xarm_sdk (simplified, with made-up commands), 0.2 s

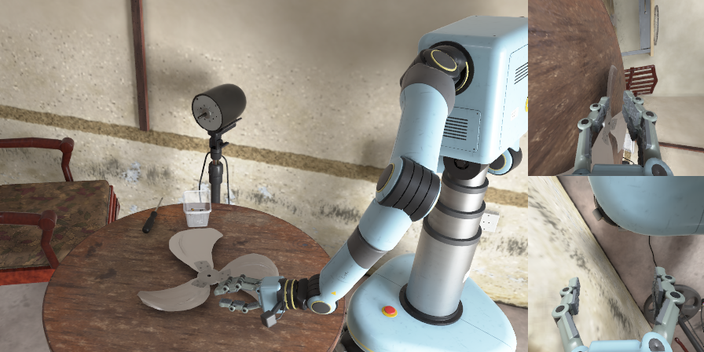R 267 -198 363, 0 0 -100, 0 100 0, 104. L 241 698 599, 85 46 -27, 32 -4 95, 24. Camera -400 1358 1463, 54 -66 -51, -75 -66 5
right.set_servo_cartesian([266.9, -197.9, 363.2, 179.9, 0.0, -179.9])
right.set_gripper_position(850)
left.set_servo_cartesian([240.7, 697.6, 599.4, 105.7, -10.6, 115.7])
left.set_gripper_position(195)

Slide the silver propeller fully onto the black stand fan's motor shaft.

right.set_servo_cartesian([266.9, -197.8, 363.0, 179.9, 0.0, -179.9])
left.set_servo_cartesian([252.0, 697.4, 582.0, 105.3, -11.2, 118.3])
